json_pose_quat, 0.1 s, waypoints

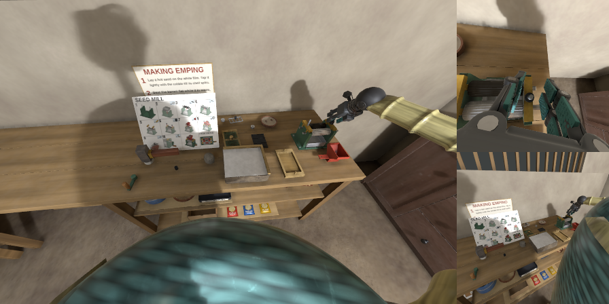R 873 -453 166, 58 -1 -81, -2 -100 0, 38. Camera 127 10 675, 63 10 -77, 15 -99 0
{"arm": {"position": [0.873, -0.453, 0.166], "rotation": [0.004, 0.952, -0.007, 0.305], "gripper": 0.038}}

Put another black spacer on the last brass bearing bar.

{"arm": {"position": [0.872, -0.451, 0.178], "rotation": [0.008, 0.952, -0.013, 0.305]}}
